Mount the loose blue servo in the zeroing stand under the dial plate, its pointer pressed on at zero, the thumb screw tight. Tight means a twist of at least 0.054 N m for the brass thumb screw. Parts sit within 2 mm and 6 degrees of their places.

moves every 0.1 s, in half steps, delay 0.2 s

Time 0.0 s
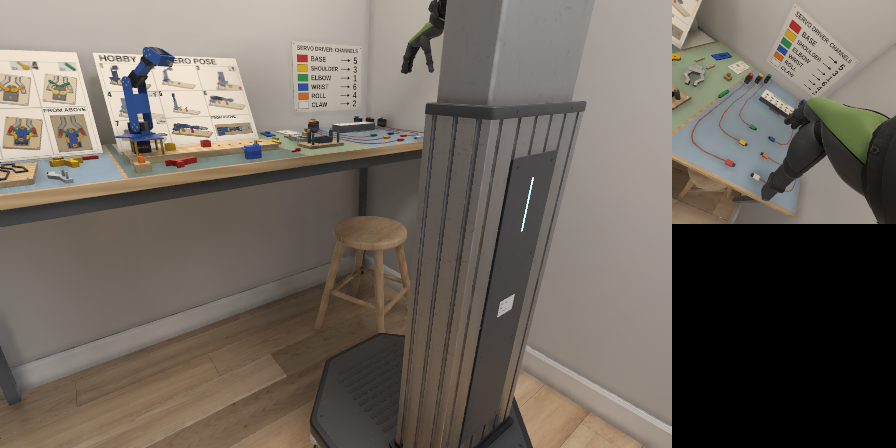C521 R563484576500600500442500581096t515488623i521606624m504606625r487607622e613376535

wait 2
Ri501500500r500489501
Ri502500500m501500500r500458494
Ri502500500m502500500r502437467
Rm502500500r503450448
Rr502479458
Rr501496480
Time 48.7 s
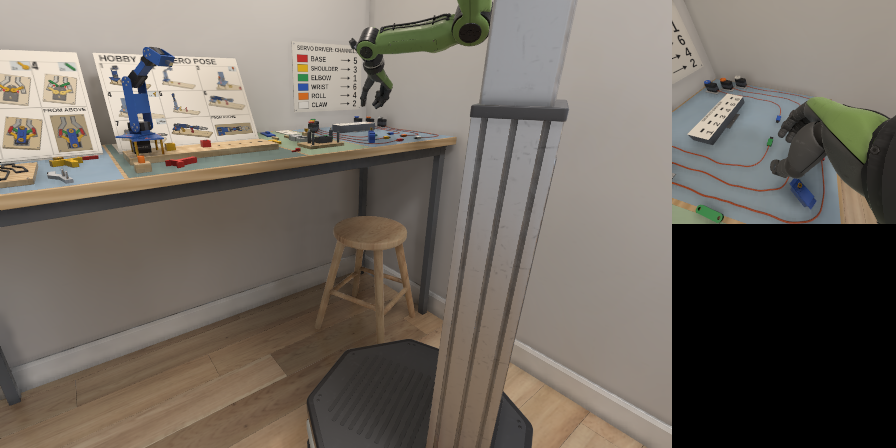C521 R526511578472589536586507550037t515521624i524573625m506572625r490540565e580460509

R497540462462536481500
R499548480469526485500
R502532491482514492500
R501512496
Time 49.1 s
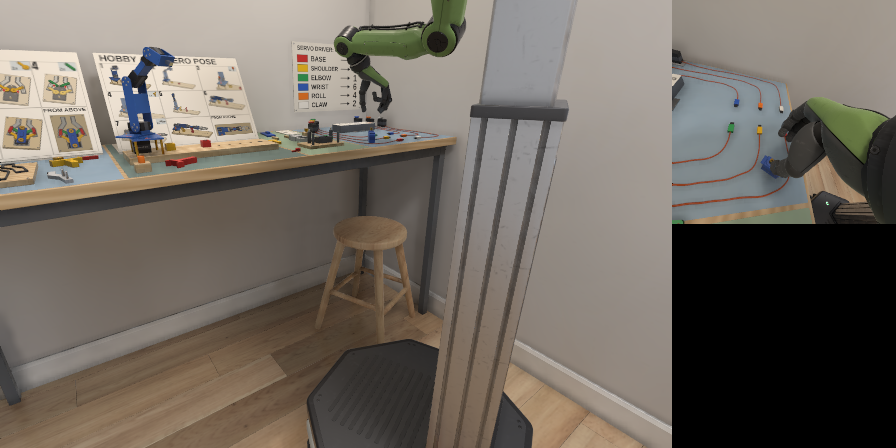C521 R526516566495598517598502518040t515519624i523575625m506574625r490540566e562465508

hold
hold
R500510502496504499500
R500522502491508496500
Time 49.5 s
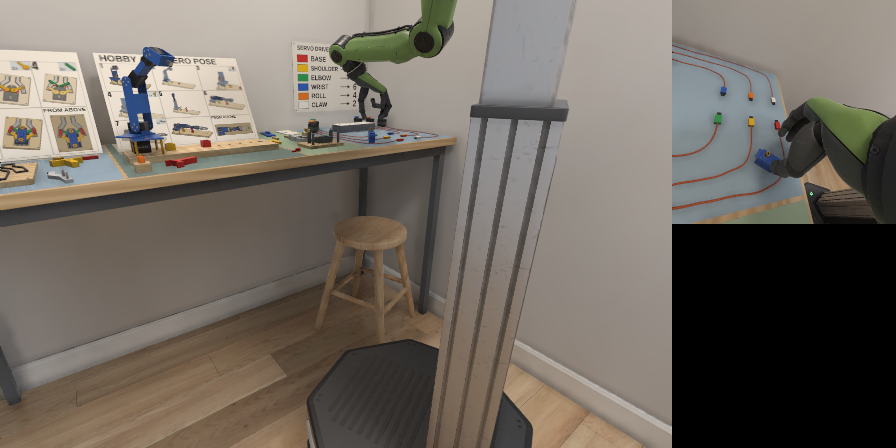C521 R527520565499600509599500512040t515519624i523575625m506574625r490540566e556466508

R498536500489510497500
R498544500489510499500
R500544500
R500536500497502503500
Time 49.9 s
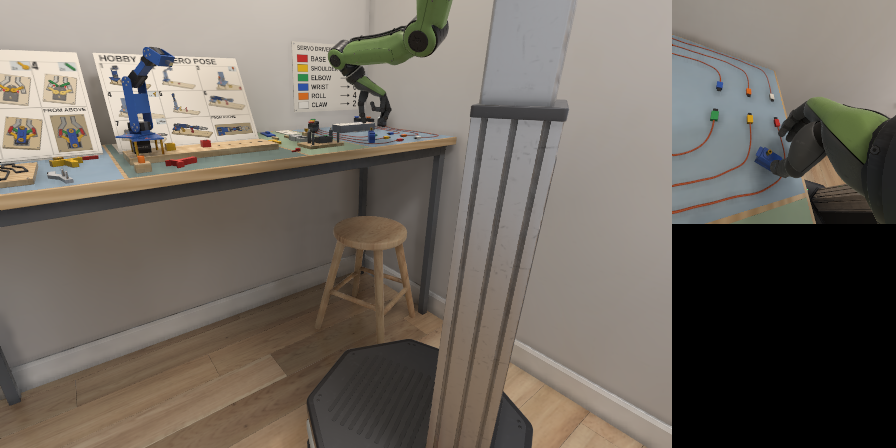C521 R527524565501600504600498507040t515519624i523575625m506574625r490540566e552465509

R500528500
R500520500
R502512500
hold
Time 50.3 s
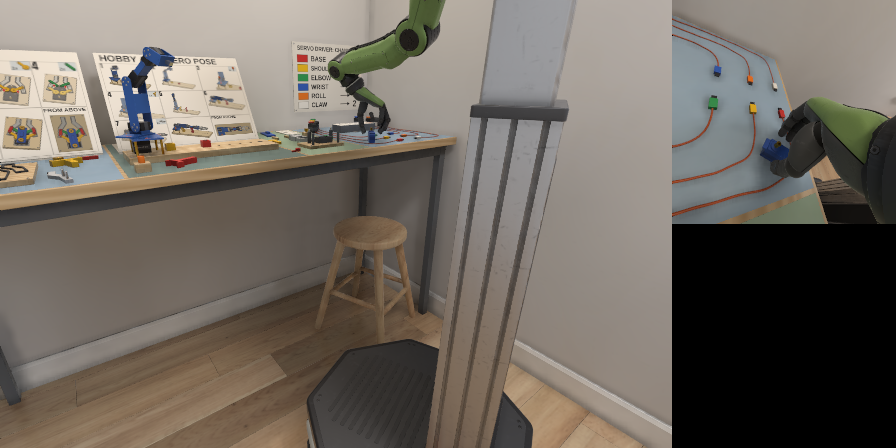C521 R527532565501600500600499504040t515519624i523575625m506574625r490540566e547465509

R500500500
hold
Rt500505500i500496500m500496500
Ri500495500m500495500
Rt500505500i500495500m500495500
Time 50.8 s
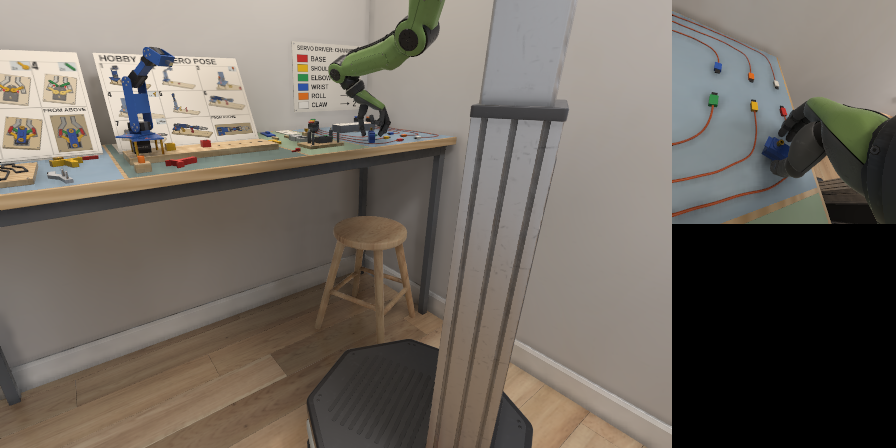C521 R527534565500600500600500504040t515519624i523575625m506574625r490540566e547465509

Rt500504500i500495500m500495500
Rt500504500i500495500m500495500
Rt500504500i500495500m500495500
Rt500505500i500495500m500495500
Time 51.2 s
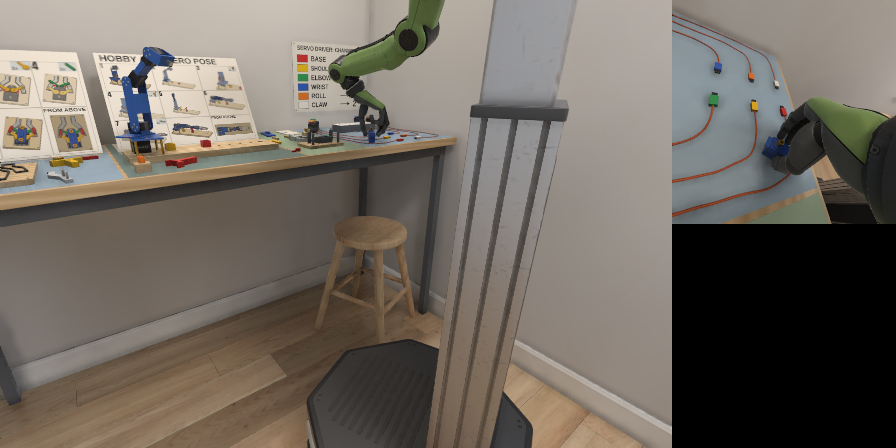C521 R527534565500600500600500504027t515526625i523568625m506568625r490540566e547465509

Rt500505500i500495500m500495500
Rt500505500i500495500m500495500
Rt500502499i500499499m500499499
Rt500508498i500497499m500497498r500500498
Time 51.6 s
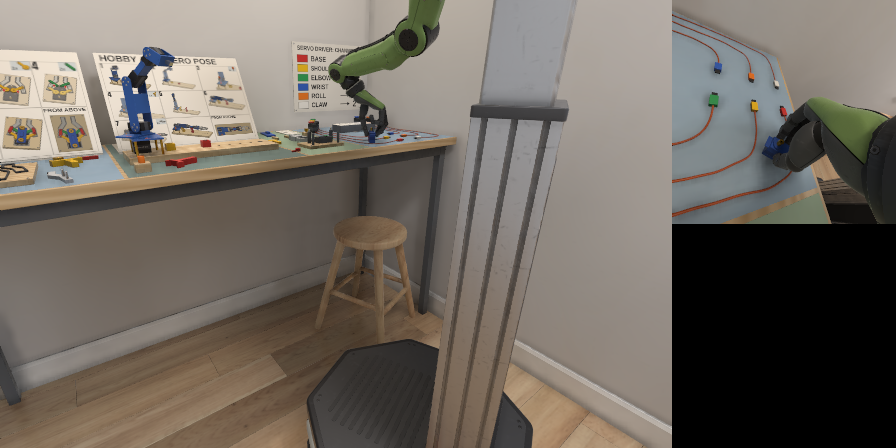C521 R527534565500600500600500504018t515530625i524562626m506562626r490540566e547465509

Rt501515495i499494498m499494497r500500497
Rt502518494i499492498m499492497r500500497
Rr500500497
R500498498i499491497m500491496r500500497
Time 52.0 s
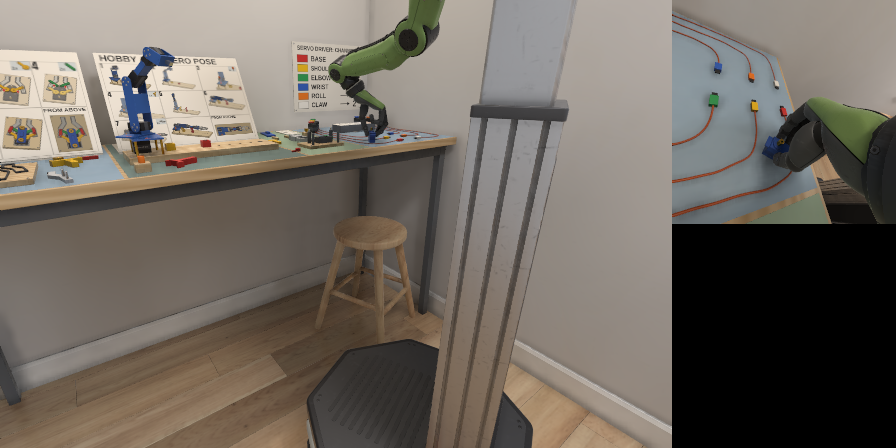C521 R527534565500600500600500504016t515531624i524562625m506562625r490540564e547465509

R500490498504498501500t501516495r500500497
R500478498506496500500r500500497
R502464500511494501500
R500454498513492503500i498491497r500501497
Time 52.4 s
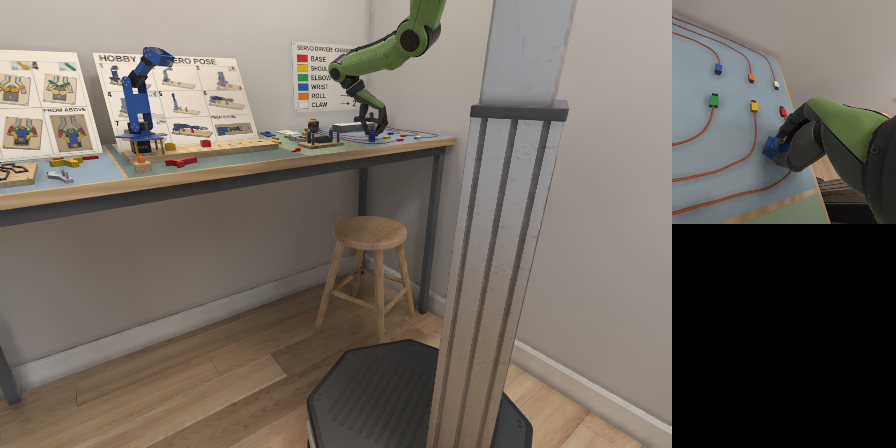C521 R527532564500600502600500505015t515532624i524562625m507562625r490540560e548465509

R501444496516488504500
R501438496516486504500
R501444498513488503500t502516495r500501499
R500458498511490503500
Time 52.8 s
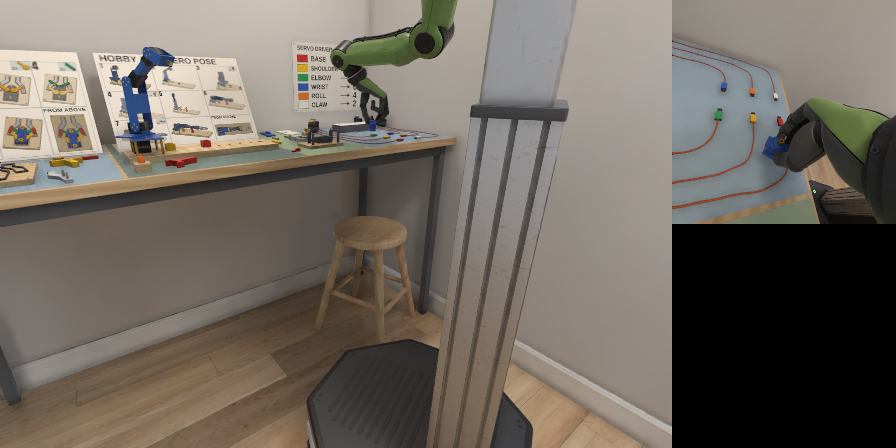C521 R527522564497599512599501512015t515532624i524562625m507562625r490541557e556466507

R500476498
Rm499491497r500501499
R498498500500500500500
hold
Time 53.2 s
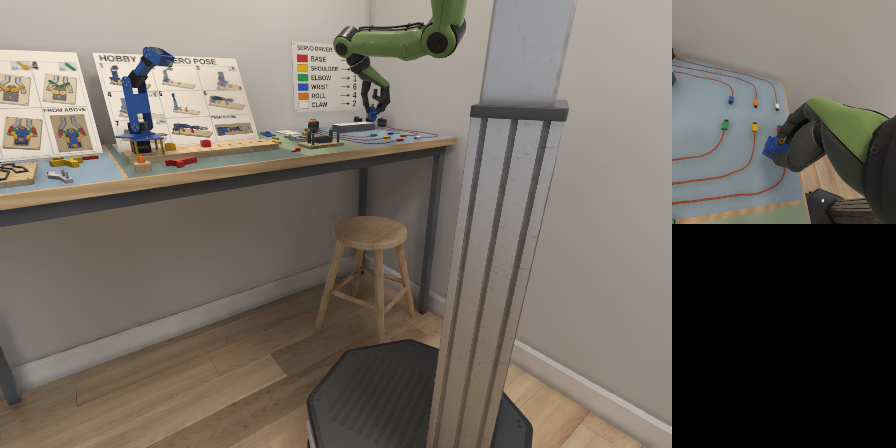C521 R527515564495598518598502518015t515532624i524562625m507562625r490542556e563466507

hold
hold
R515496484507496502500
R527494467514488505500
R527494450512474505500
